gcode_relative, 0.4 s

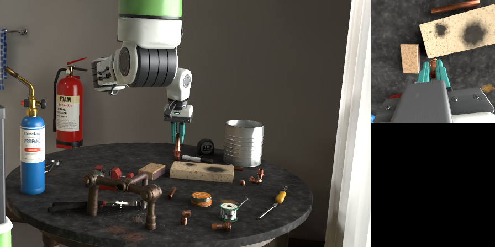R 767 483 898, 16 15 -98, 71 -71 1, 15. Camera -317 -1043 1349, 58 79 -21, 81 -58 5

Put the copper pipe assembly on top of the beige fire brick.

G91 G1 X59.6 Y-3.7 Z-25.4 A0.2 B-0.1 C0.0 S0.0
